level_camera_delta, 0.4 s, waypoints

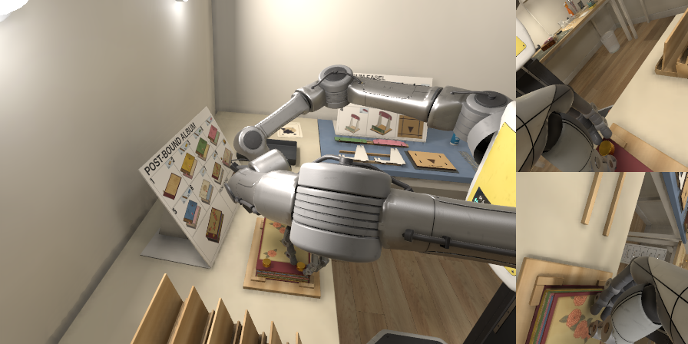R 99 546 667, 17 64 -75, 77 39 50, 8, tips 17 38 135, 25 62 136, 7 63 135, -11 44 71. L 120 549 506, -1 100 -1, -82 0 57, 22, tips 15 -31 134, 25 -69 136, 7 -70 135, -11 -44 72. Base. Camera 1411, 2 52 86, 100 -4 0

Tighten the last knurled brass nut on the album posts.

R501504499500500500505t500500500i502511502m500500501r500500501 L499500500501425499486t501495500i500510500m500508500r500500500 B500500500
